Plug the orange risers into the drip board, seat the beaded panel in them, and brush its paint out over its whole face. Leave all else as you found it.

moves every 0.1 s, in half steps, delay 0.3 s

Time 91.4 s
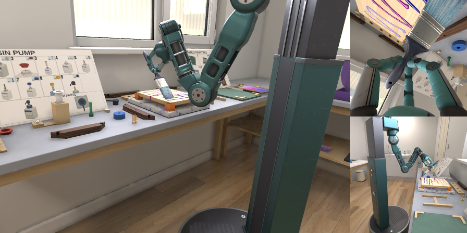C519 R481539517450572548434504425008t500476651i505503648m494503650e532552458

hold
hold
hold
hold
hold
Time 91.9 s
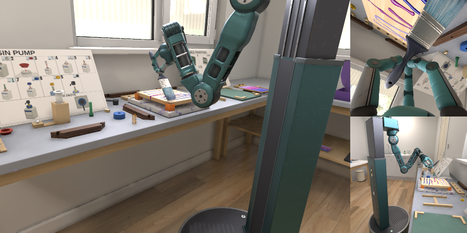C519 R484539520451570552429503429008t500476651i505503648m494503650e534553458

R498522501497502492500
R496542505494504487500
R483536521497504492500
R464512540505502504500
R444494558512500511500
R433486570516500513500
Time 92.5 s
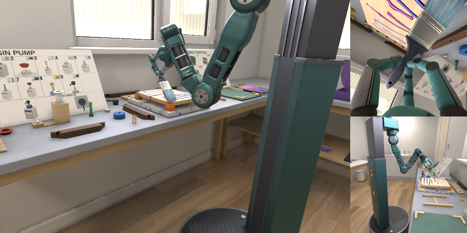C519 R484544520455573551429505430008t500476651i505503648m494503650e534553457

R429482577517500515500
R429484577518500517500
R429484577518500517500
R428486576518500517500
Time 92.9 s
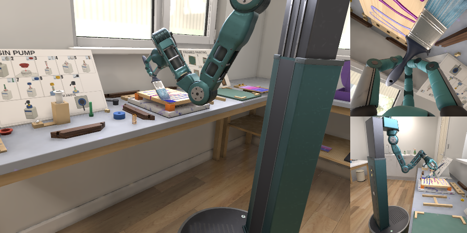C519 R474544531452568556428506431007t500476651i505503648m494503650e530551461

R428486576518500517500
R433488573515500516500
R447490558513500513500
R463494538510500508500
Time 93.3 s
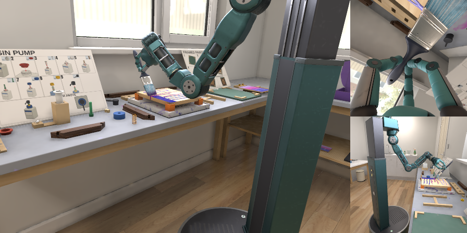C519 R459541547445555563427506432007t500476651i505503648m495503649e523546468

R476496525506500506500
R483492518
R488476515
R495462510
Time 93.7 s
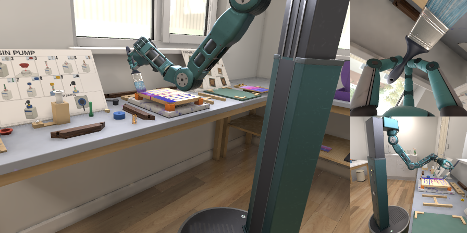C519 R447539560441544568427506432007t500476651i505503648m495503649e518541473

R514474493499500498500
R534500475498500497500
R532522472498500497500
R524528477496500498500
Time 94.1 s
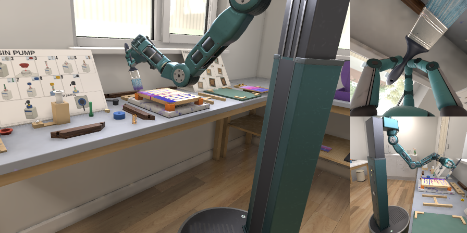C519 R444535563440542568427506432007t500476651i505503648m495503649e515538476

R532526465491500494500
R550520446488500489500
R564514430486500485500
R572512424485500484500
